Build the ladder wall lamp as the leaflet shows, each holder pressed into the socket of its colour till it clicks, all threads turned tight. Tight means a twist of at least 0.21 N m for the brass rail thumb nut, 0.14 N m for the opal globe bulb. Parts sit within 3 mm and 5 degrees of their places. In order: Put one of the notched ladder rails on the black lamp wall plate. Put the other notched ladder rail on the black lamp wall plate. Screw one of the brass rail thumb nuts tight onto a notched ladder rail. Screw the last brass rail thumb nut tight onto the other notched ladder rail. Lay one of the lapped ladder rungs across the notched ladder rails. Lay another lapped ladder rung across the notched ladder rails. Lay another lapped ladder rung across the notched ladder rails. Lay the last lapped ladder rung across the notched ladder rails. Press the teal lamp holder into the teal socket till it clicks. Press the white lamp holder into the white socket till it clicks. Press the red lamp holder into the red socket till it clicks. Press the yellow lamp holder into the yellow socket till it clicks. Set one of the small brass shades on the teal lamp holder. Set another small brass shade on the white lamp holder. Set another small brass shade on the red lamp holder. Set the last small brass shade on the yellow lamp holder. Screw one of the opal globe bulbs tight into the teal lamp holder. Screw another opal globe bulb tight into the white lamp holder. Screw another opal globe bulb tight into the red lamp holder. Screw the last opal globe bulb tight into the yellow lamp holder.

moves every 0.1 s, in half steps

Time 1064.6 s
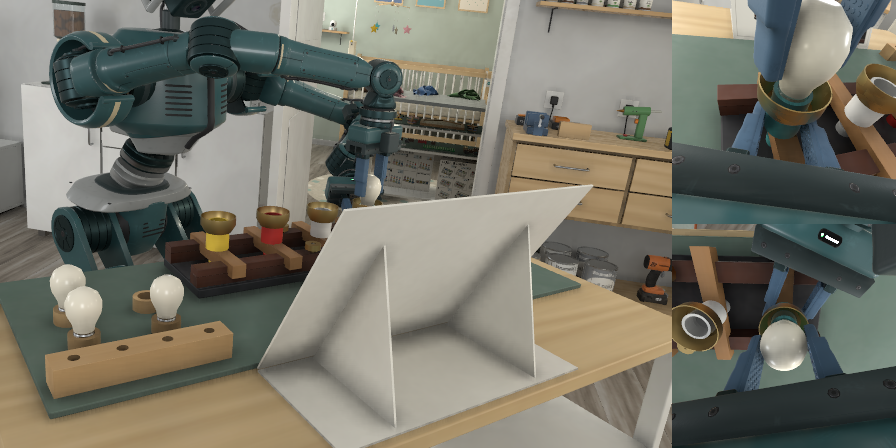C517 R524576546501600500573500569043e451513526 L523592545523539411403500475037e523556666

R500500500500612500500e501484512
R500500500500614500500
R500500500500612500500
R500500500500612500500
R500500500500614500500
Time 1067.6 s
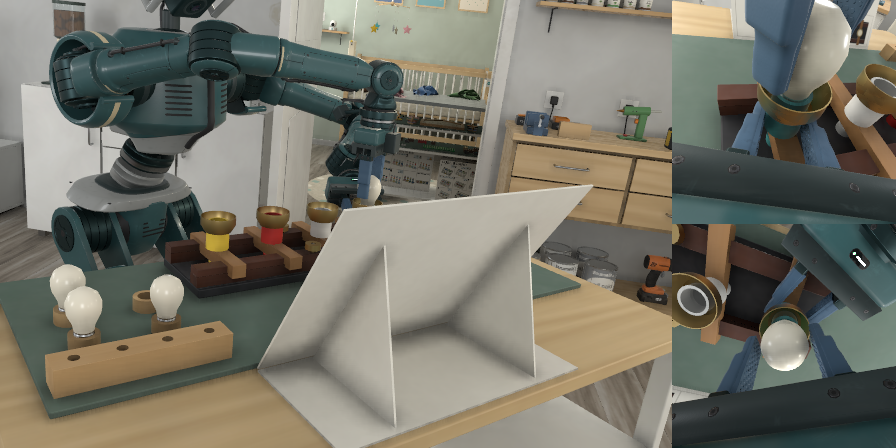C517 R523576546500600500530500595053e451515526 L523592545523539411403500475037e523557666

R500500500500396500500
R500500500502396499500
R500500500502404499483
R500500500500440500500
R501500502500478500500
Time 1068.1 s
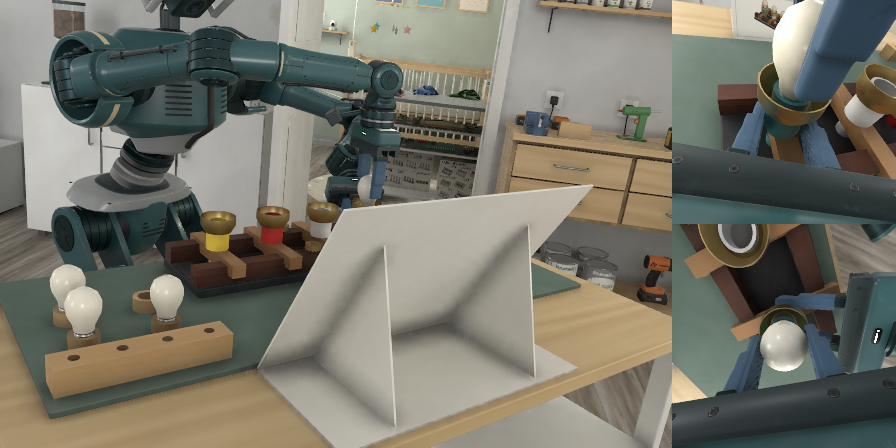C517 R523576546500600500457500590044e451517525 L523592545523539411403500475037e523556666

hold
R500500500500508500500
R500500500500540500500e498488504
R500500500499576498490
R500500500500594500500
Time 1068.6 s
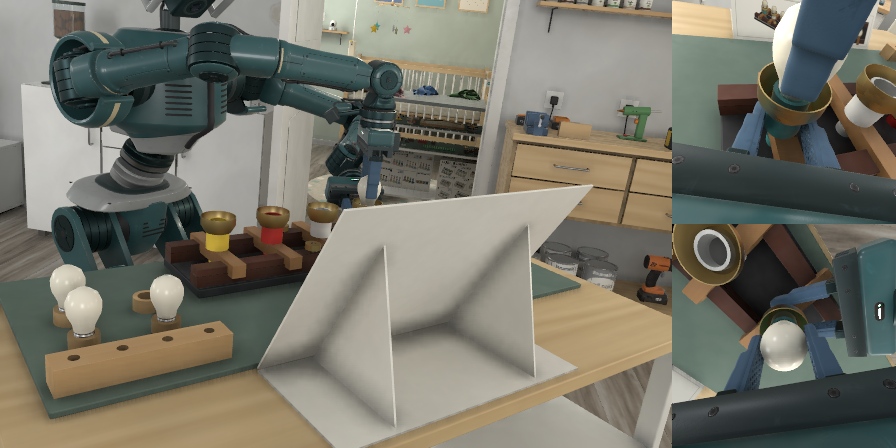C517 R523576546501600500493500600043e451515525 L523592545523539411403500475037e523556666

R502500499500596500500
R502500499498598501500
R502500499498596501500
R500500497500596500500
R499500498500596500500
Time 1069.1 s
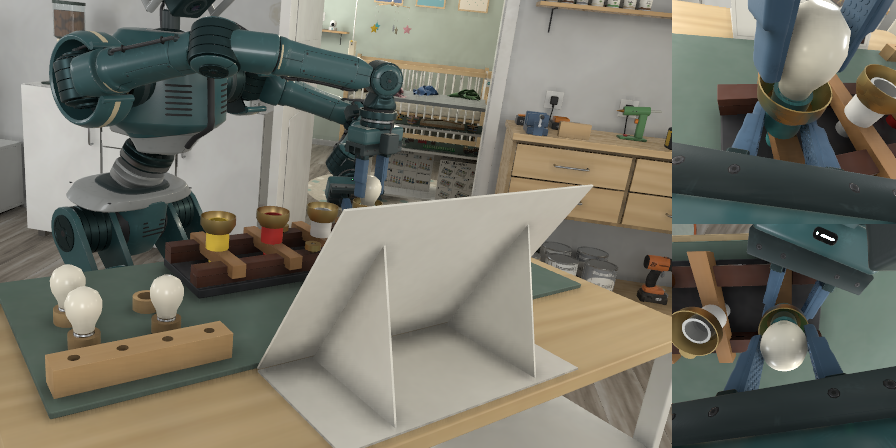C517 R524576546501600500575499566043e451514526 L523592545523539411403500475037e523556666

R499500498498598501500
R499500498498592501500
R499500498498574501500
R499500498498556501500
R499500498498546501500
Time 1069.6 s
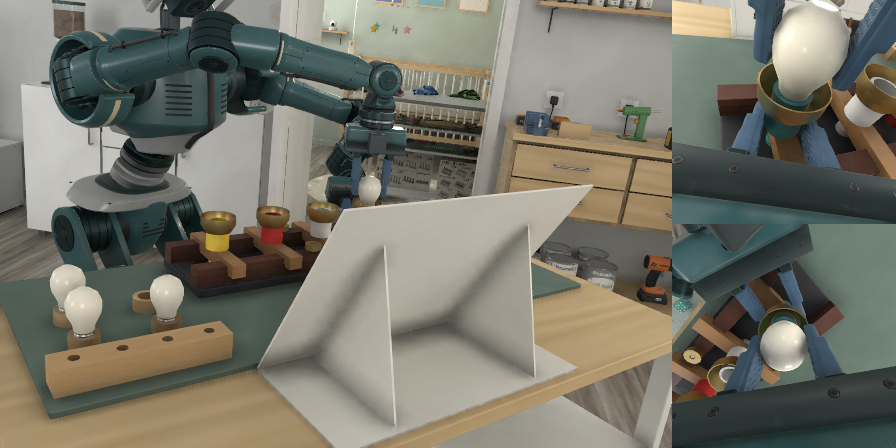C517 R524576546501600500600499503043e451511527 L523592545523539411403500475037e523556666

R499500498498544501500
R499500498498542501500
R499500498501542502500
R500500500501530502500
R500500500500514500500
